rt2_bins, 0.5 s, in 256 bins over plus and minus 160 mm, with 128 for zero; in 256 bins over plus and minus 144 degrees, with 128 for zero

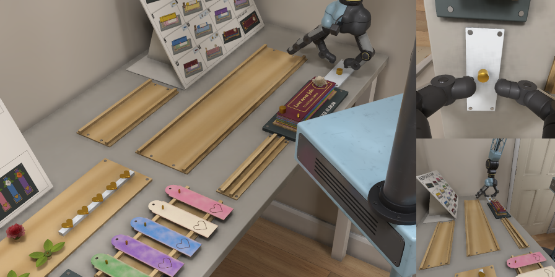R 610 -174 32, 3 2 -100, 84 54 3, 22, tips 0 -24 158, 30 125 157, 0 21 160, -30 125 157. Camera -551 719 853, 73 -33 -60, -41 -91 -1

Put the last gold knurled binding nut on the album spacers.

0 128 125 114 128 128 128 237 128 132 128 128 129 128 128 124 128 128 128 127
